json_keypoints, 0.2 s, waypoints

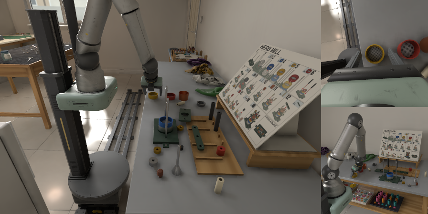R 372 48 832, 6 50 -86, 99 -11 0, 80. Base. Camera 398 -891 1240, 2 88 -47, 100 -1 3
{"arm": {"points": [365.1, -11.8, 935.5, 322.5, 53.7, 831.8, 421.6, 42.6, 832.0]}, "base": [0.0, 0.0, 0.000]}

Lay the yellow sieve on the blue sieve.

{"arm": {"points": [365.2, -12.1, 928.9, 322.8, 53.4, 825.0, 421.9, 42.2, 825.3]}}
